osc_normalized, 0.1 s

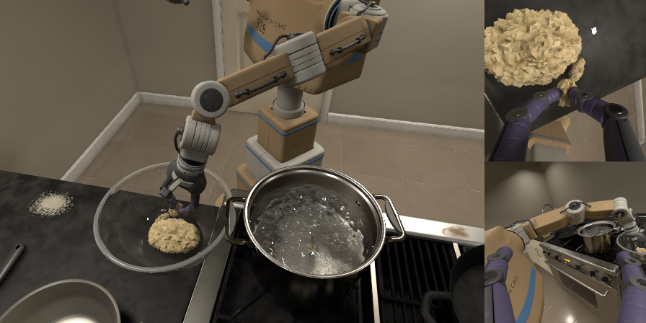R 289 -70 425, -6 100 -7, 95 4 -32, 126, tips 0 -74 146, 0 74 147. L 607 312 74, 27 -20 -94, 48 -82 31, 5, tips 0 10 146, 0 -12 148. Camera 734 814 680, -39 -62 -68, -84 54 -1

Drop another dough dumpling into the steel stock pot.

[0.000, 0.000, 0.000, 0.000, 0.000, 0.000, -1.00, 0.000, 0.000, 0.000, 0.000, 0.000, 0.000, 0.002, 0.005, 0.064, -0.001, -0.010, 0.000, 1.00, 0.000, 0.000, 0.000, 0.000, 0.000, 0.000]
